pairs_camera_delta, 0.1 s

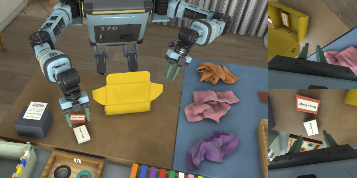R -233 135 1208, 10 84 53, 91 -29 30, 69. L 171 -60 1351, -35 87 34, 89 20 41, 26. Camera 1033, 2 -71 -70

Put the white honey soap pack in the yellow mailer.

R: position x=+6 y=+9 z=-6 rotation rx=-0.7 ry=-0.2 rz=-0.2 | L: position x=+0 y=+0 z=+0 rotation rx=+0.0 ry=+0.0 rz=+0.1
